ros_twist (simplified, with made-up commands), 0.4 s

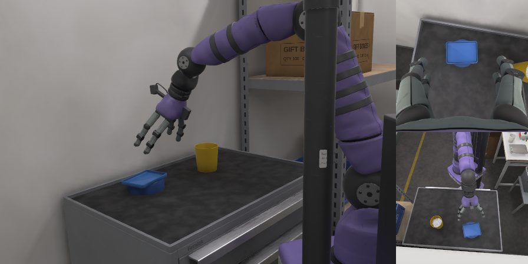R 372 474 158, 27 41 -87, 83 -55 0, 126, tips 19 -74 146, 18 74 147, -18 74 146, -18 -74 146. Camera -741 370 425, 98 -1 -22, -2 -100 -5

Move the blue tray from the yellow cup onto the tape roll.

twist: {linear: {x: -0.005, y: 0.007, z: -0.001}, angular: {x: 0.00, y: 0.00, z: 0.01}}
gripper: {position: 0.126}
thumb: {thumb_x: 0.000, thumb_y: 0.000, thumb_z: 0.000}
index: {index_x: 0.000, index_y: 0.000, index_z: 0.000}
middle: {middle_x: 0.000, middle_y: 0.000, middle_z: 0.000}
ring: {ring_x: 0.000, ring_y: 0.000, ring_z: 0.000}
